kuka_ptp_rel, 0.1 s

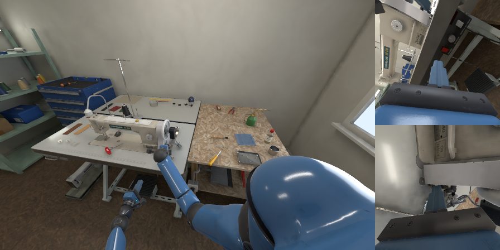R joints -4 22 92 -27 -71 123, 701 -273 795, 66 -40 -64, 55 -33 77, 0. L joints -19 7 78 84 -20 18, 624 -49 716, 77 -63 -12, -25 -11 -96, 0. Torso joints 502. Camera 103 -49 1446, 68 -46 -57, -56 -83 0

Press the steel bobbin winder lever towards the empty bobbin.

R: PTP_REL {A1 0.22, A2 0.17, A3 -0.30, A4 0.14, A5 0.19, A6 -0.13}
L: PTP_REL {A1 -0.02, A2 0.05, A3 -0.09, A4 0.03, A5 0.01, A6 -0.04}
